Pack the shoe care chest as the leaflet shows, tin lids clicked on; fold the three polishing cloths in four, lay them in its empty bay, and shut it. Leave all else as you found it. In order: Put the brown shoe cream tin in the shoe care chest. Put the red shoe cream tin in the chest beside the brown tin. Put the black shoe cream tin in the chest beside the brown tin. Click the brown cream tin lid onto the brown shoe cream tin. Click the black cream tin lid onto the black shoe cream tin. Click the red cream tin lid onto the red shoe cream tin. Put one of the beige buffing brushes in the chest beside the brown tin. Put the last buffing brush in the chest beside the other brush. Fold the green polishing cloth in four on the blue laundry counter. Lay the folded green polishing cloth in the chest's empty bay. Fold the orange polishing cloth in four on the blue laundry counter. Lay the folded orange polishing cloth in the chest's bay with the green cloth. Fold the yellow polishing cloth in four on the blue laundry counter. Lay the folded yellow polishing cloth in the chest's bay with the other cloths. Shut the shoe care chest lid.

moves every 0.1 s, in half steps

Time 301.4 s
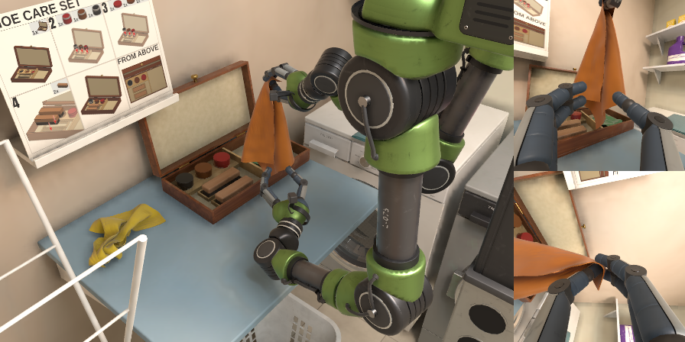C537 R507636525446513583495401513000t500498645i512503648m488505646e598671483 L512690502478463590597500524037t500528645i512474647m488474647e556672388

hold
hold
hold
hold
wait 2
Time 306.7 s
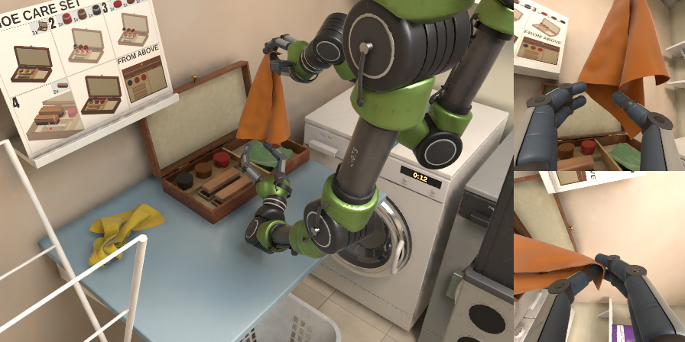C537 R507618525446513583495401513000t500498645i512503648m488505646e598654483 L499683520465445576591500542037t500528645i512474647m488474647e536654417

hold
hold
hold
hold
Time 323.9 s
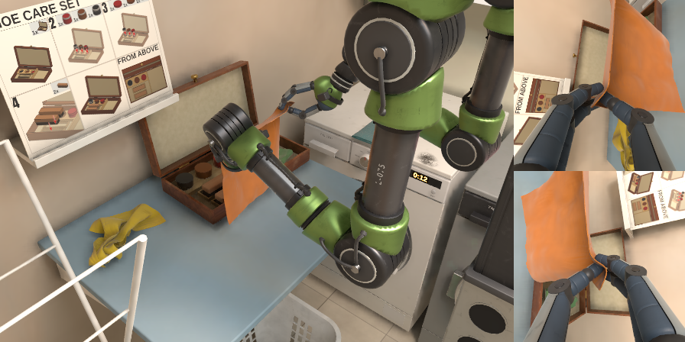C537 R517662538408538508466411530000t500498644i512502647m488505647e620656482 L479662495480538590534589471000t500506645i512497647m488499647e547656399

hold
hold
hold
hold
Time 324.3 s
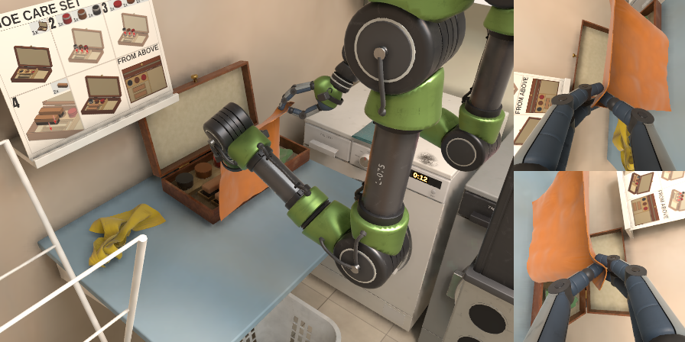C537 R517662538408538508466411531000t500498644i512502647m488505647e619656483 L479662495480538590534589470000t500506645i512497647m488499647e547656399

hold
hold
hold
hold
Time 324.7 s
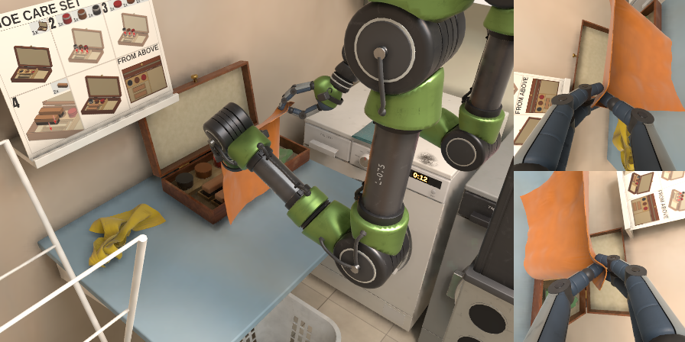C537 R517662538408538508466411530000t500498644i512502647m488505647e619656483 L479662495480538590534589471000t500506645i512497647m488499647e547656399

R504500499
hold
hold
hold
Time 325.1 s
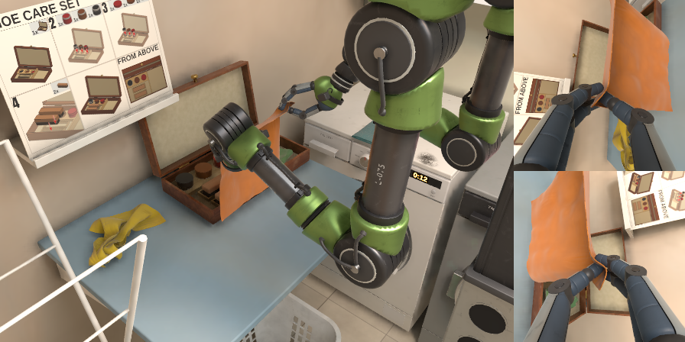C537 R517662538408538508466411530000t500498644i512502647m488505647e620656483 L479662495480538590534589471000t500506645i512497647m488499647e547656399

hold
R501498498
hold
hold
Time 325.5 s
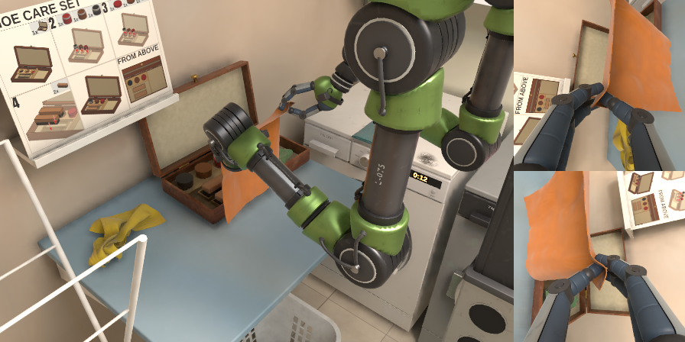C537 R517662538408538508466411531000t500498644i512502647m488505647e620656482 L479662495480538590534589471000t500506645i512497647m488499647e547656399

hold
hold
hold
hold
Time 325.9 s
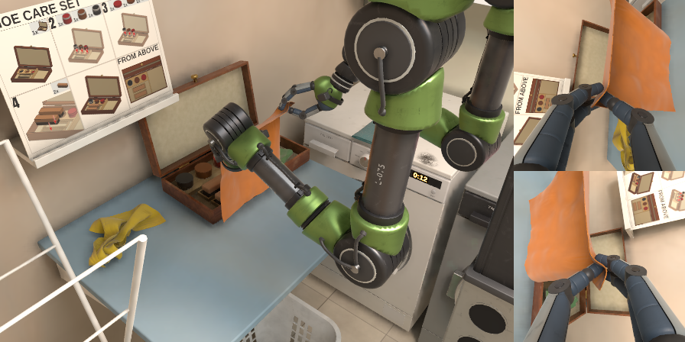C537 R517662538408538508466411530000t500498644i512502647m488505647e620656483 L479662495480538590534589471000t500506645i512497647m488499647e547656399

hold
hold
hold
hold
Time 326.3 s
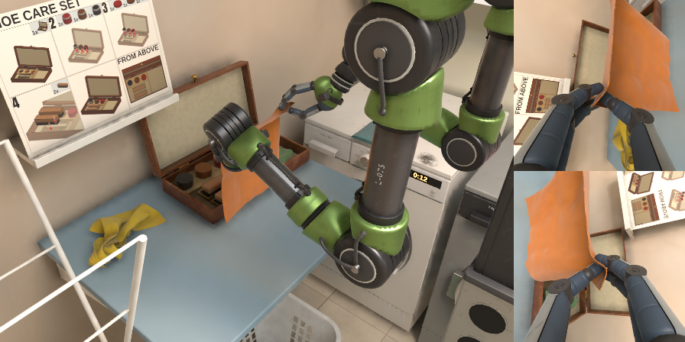C537 R517662538408538508466411530000t500498644i512502647m488505647e620656483 L479662495480538590534589471000t500506645i512497647m488499647e547656399

hold
hold
hold
hold
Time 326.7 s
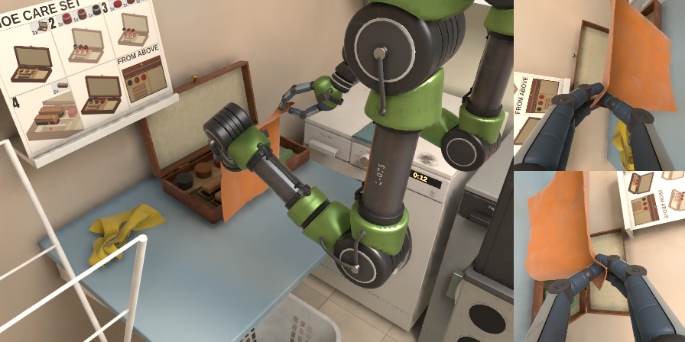C537 R517662538408538508466411530000t500498644i512502647m488505647e620656483 L479662495480538590534589471000t500506645i512497647m488499647e547656399

hold
hold
hold
hold
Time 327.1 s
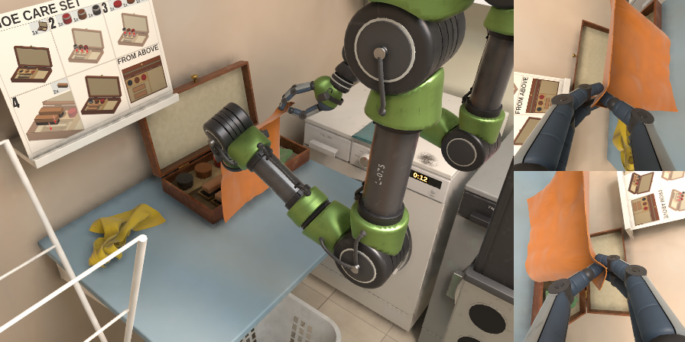C537 R517662538408538508466411530000t500498644i512502647m488505647e620656483 L479662495480538590534589471000t500506645i512497647m488499647e547656399

hold
hold
hold
hold
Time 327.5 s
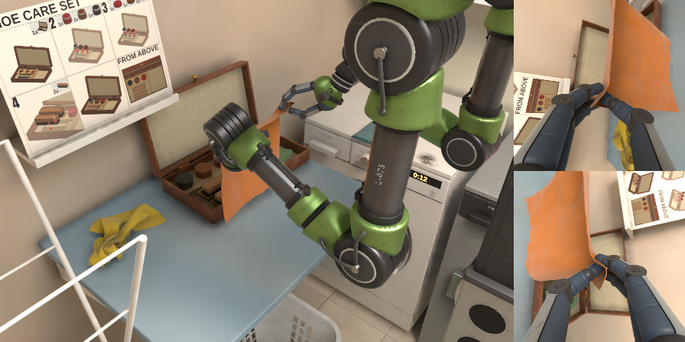C537 R517662538408538508466411530000t500498644i512502647m488505647e620656483 L479662495480538590534589471000t500506645i512497647m488499647e547656399

hold
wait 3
R500502500 L500502498
R499508502 L498508500
R495516505 L495516503
